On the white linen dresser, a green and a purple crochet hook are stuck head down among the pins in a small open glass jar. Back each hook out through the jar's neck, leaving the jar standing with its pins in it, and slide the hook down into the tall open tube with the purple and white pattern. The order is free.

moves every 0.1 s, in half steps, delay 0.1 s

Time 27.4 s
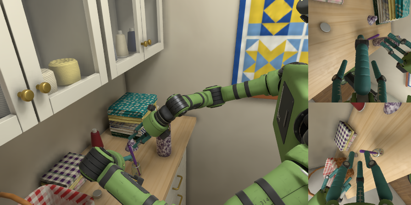C524 R471617421430570515554539574029e556593464 L459621390504568573503427568080e515601313

R480518506
R472528508
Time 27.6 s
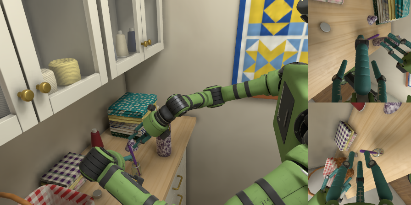C524 R471617421430570514554539574029e556593464 L459621390503568573503427568080e515601313

R468530509498500501500
R469532508
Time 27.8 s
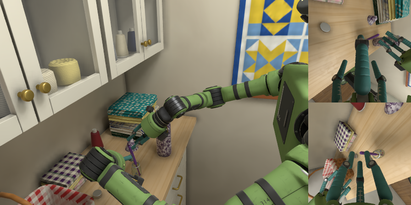C524 R469619422430570515554539574029e556593463 L459621390503568573503427568080e515601313

R471528507
R482520505
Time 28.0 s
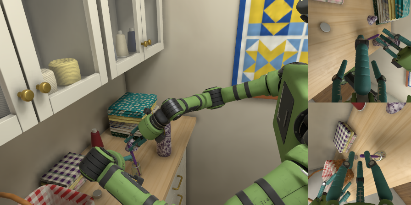C524 R466621423430570514554539574029e556594462 L459621390504568573503427568080e515601313

hold
hold
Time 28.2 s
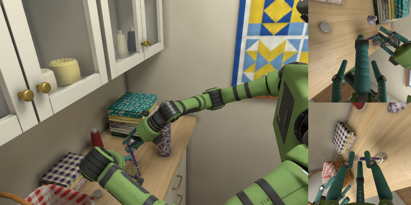C524 R464624423430570514554540574029e556594461 L459621390504568573503427568080e515601313

R498500501
R500500500500500500477
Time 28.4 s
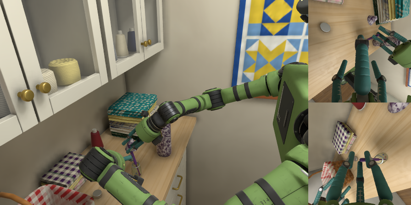C524 R464624423430570514554540574029e556594461 L459621390504568573503427568080e515601313

hold
hold
